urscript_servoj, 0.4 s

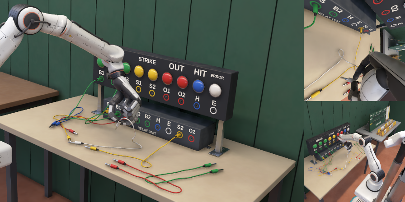R joints 14 35 83 -58 78 18, 592 -260 129, -59 -8 -80, 56 -76 -34, 0, tips 24 53 154, 26 80 156, 9 64 89, -14 61 79, -31 59 72. Torso joints 523. Base. Camera -639 -1308 755, 77 56 -30, 60 -80 7
servoj([0.2509, 0.6194, 1.4551, -1.0104, 1.3636, 0.3125])
rq_move(255)
set_thumb([0.024, 0.053, 0.154])
set_index([0.026, 0.080, 0.156])
set_middle([0.009, 0.064, 0.089])
set_ring([-0.014, 0.061, 0.079])
set_little([-0.031, 0.059, 0.072])
set_torso([0.523])
set_base([0.000, 0.000, 0.0000])

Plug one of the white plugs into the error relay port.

servoj([0.2224, 0.6340, 1.5034, -1.2356, 1.1904, 0.9524])
set_thumb([0.026, 0.068, 0.146])
set_index([0.029, 0.065, 0.148])
set_ring([-0.015, 0.060, 0.079])
set_little([-0.030, 0.059, 0.072])
set_base([0.000, 0.000, 0.0001])
